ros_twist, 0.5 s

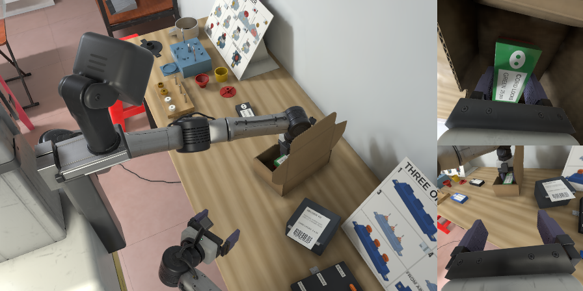R 339 72 167, 82 48 -31, 51 -86 0, 94. L 684 281 41, 0 0 -100, 26 -96 0, 56. Base. Camera 198 -435 1116, 20 62 -76, 92 -38 -7

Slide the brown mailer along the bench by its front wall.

right_twist: {linear: {x: 0.000, y: 0.000, z: 0.000}, angular: {x: 0.00, y: 0.00, z: 0.00}}
right_gripper: {position: 0.045}
left_twist: {linear: {x: 0.000, y: 0.000, z: 0.000}, angular: {x: 0.00, y: 0.00, z: 0.00}}
left_gripper: {position: 0.068}
cmd_vel: {linear: {x: 0.000, y: 0.000}, angular: {z: 0.000}}
